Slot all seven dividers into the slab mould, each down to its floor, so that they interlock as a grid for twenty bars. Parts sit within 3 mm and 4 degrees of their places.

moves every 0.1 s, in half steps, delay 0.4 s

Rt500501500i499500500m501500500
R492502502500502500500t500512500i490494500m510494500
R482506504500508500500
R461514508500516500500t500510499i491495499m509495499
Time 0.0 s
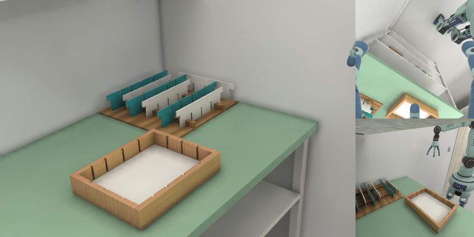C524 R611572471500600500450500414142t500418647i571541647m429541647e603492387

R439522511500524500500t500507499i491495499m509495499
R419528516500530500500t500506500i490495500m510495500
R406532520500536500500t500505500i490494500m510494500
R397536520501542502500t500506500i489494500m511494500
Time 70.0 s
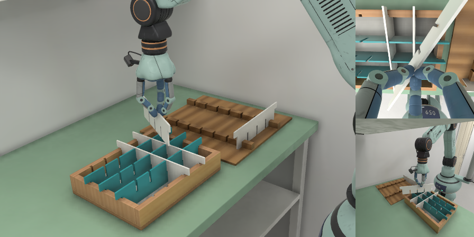C524 R484607492499600497591502541000t500491646i504505645m495505645e551506456

R482508445497474499500
R488506464500482500500
R493504479500490500500
R498502492498496501500
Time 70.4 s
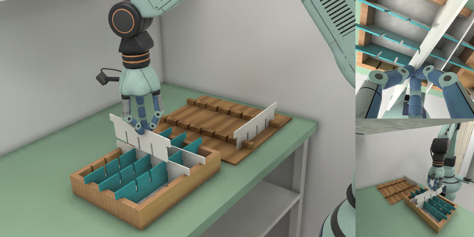C524 R477608472503600498572500569000t500491646i504505645m495505645e548505449

hold
R500500500
hold
hold
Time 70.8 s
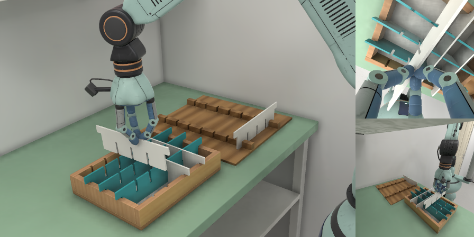C524 R475609465503600498563500577000t500491646i504505645m495505645e546506446

hold
R503502501503498501500
R504504501504498505500
R503508501
R500510500
R500516500
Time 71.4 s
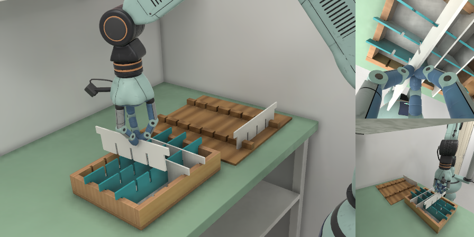C524 R475609465503600497563500578000t500491646i504505645m495505645e546506446

R500520500
R500522500
R500522500
R500518500
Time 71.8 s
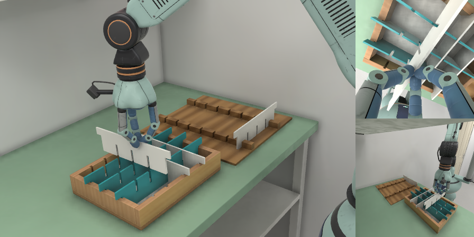C524 R475611465501600499562500578000t500491646i504505645m495505645e547505446

R500512500
R499508503
R497506503
R498506501503498503500
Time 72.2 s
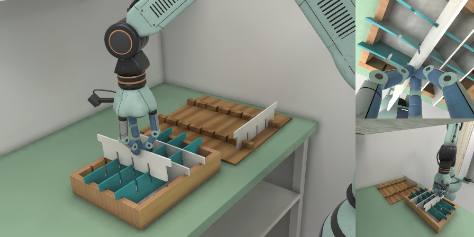C524 R475616465501600499562500578000t500491646i504505645m495505645e545507447

R501506497504498505500
R505508496504500505500
R503512497
R502516499
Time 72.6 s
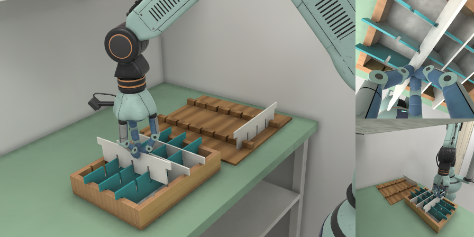C524 R475618465501600499562500578000t500491646i504505645m495505645e544508447

R502520499
R500524500
R500526500
R500524500
